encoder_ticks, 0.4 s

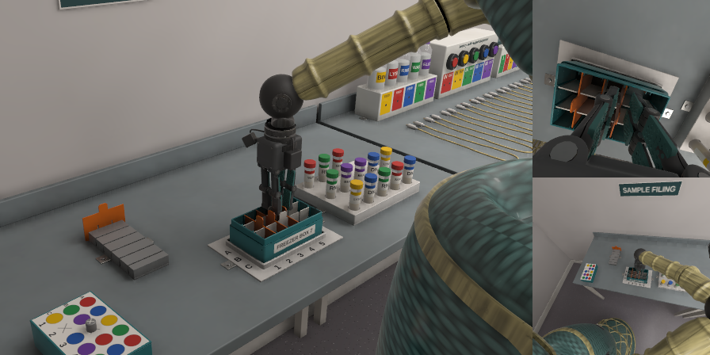R joints 130 26 45 109 -59 -60 47, 693 -74 86, 0 0 -100, 23 -97 0, 20. Torso joints 557. Base. Camera -213 491 669, 77 -46 -44, -50 -87 3
3529,2342,2563,3284,1378,1370,2577,20,557,0,0,2048

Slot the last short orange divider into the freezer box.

3514,2310,2620,3224,1402,1318,2456,20,557,0,0,2048
